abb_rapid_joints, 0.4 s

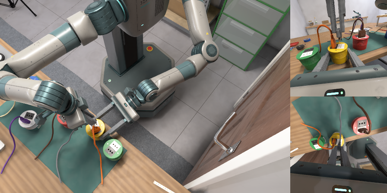R joints 117 100 -87 121 111 -108 -44, 338 -528 905, 8 21 -97, -94 33 -1, 13. L joints 63 -21 -87 82 -124 23 6, 350 -530 813, -14 -96 -24, -99 14 0, 69. Torso joints 501. Camera 689 -588 1719, -31 30 -90, 69 72 0
T_ROB_R: MoveAbsJ [117.1,100.2,-87.4,120.7,111.3,-107.9,-43.6], vmax, fine, tool0;
T_ROB_R: g_MoveTo 13.1;
T_ROB_L: MoveAbsJ [62.6,-21.0,-86.8,82.4,-123.6,22.8,6.4], vmax, fine, tool0;
T_ROB_L: g_MoveTo 69.1;
Set_torso [501.4];

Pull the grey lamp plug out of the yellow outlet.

T_ROB_R: MoveAbsJ [118.6,98.2,-84.3,118.1,114.8,-111.5,-47.3], vmax, fine, tool0;
T_ROB_R: g_MoveTo 0.0;
T_ROB_L: MoveAbsJ [63.1,-21.1,-86.9,82.1,-123.0,23.0,6.4], vmax, fine, tool0;
T_ROB_L: g_MoveTo 90.1;
